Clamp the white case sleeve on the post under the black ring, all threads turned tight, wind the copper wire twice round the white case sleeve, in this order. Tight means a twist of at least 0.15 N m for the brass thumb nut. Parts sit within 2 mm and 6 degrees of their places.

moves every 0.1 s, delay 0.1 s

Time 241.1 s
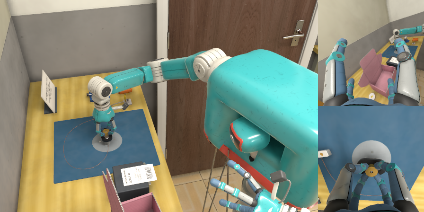C539 R447734501499600500454500411022t500483623i519500623m500518623r484500623e501692547 L535654364414506551544459580126t500573623i573500623m500427623r427500623e627704321

Rt500507497i490499496m500490496r509499496
R501496499500499500500t500499500i499500500m500499500r500500499
R502496499500496500500t500499500i501500500m500501500r499500500
R502497499500491500500t500498499i502500499m500503499r498500499
R501498500500478500500t500497499i504500499m500504499r497500499
R500498500500461500500t500494500i506500500m500506500r495500500
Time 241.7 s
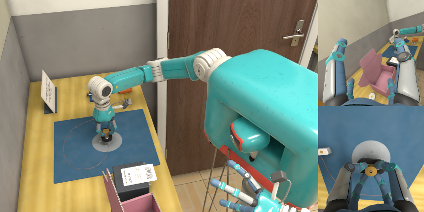C539 R447733501499600500460500408026t500480623i520500623m500520623r480500623e501691548 L535654364414506551544459580126t500573623i573500623m500427623r427500623e627704321

R501499501500450499500r494500500e496487506
R501499501500447499500r496500500
R501499501500446500500r498500500
R500499501500445500500
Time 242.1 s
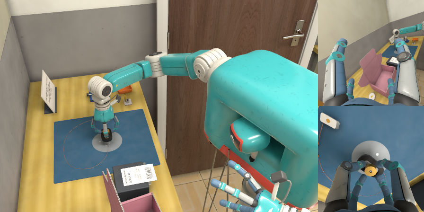C539 R447733501500600500526500404037t500475623i525500623m500525623r475500623e499686550 L535654363414506551544459580126t500573623i573500623m500427623r427500623e627704321

R500499501500445500500
R500499500500446500500
R501499500500446500500e498490502
R500498500500446500500
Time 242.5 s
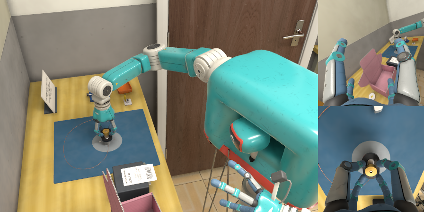C539 R447733501499600501593501463038t500474623i526500623m500525623r475500623e498678553 L535654363414506551544459580126t500573623i573500623m500427623r427500623e627704321

R500499501500446499500
R500499501500445499500
R500499500500445500500
R501499500500446500500e498492501
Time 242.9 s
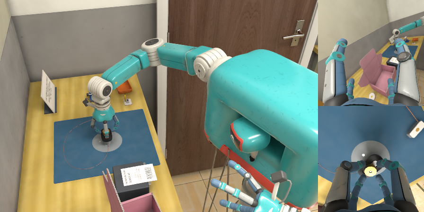C539 R447733501500600501594500533038t500474623i526500623m500525623r475500623e496673553 L535654363414506551544459580126t500573623i573500623m500427623r427500623e627704321

R501498501500446500500
R501498501500446499500
R500499500500446499500
R500499500499446500500
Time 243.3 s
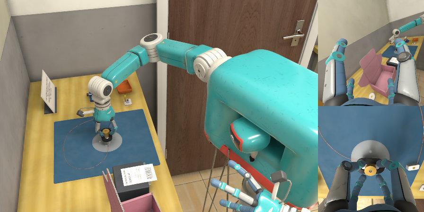C539 R447733501499600501541500591038t500474623i526500623m500525623r475500623e495669554 L535654363414506551544459580126t500573623i573500623m500427623r427500623e627704321

R500498500499445500500e500496501
R501499501500445500500
R500499500500446500500
R500498500500446500500
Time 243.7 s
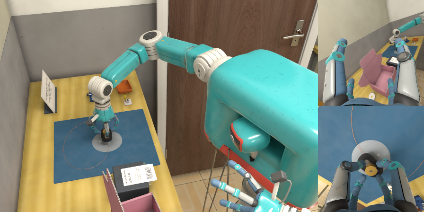C539 R447733501499600500452499588038t500474623i526500623m500525623r475500623e494665554 L535654364414506551544459580126t500573623i573500623m500427623r427500623e627704321

R501499500500445499500
R501499500500445499500
R500499501500446500500
R500499501500446500500e499496500
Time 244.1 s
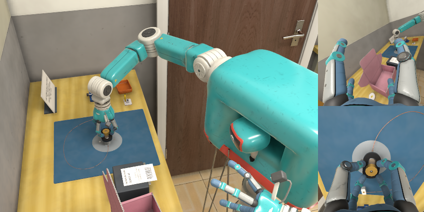C539 R447733501500600500406500534038t500474623i526500623m500525623r475500623e493663553 L535654363414506551544459580126t500573623i573500623m500427623r427500623e627704321

R501499500500445500500
R500498500500445500500
R500498500500458500500
R501499501500480500500
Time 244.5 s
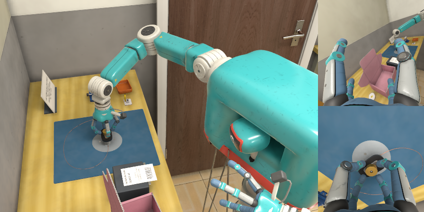C539 R447733501499600500411499455038t500474623i526500623m500525623r475500623e493660553 L535654363414506551544459580126t500573623i573500623m500427623r427500623e627704321

hold
hold
R500499500
Rt500506500i495500500m500495500r504500500
hold
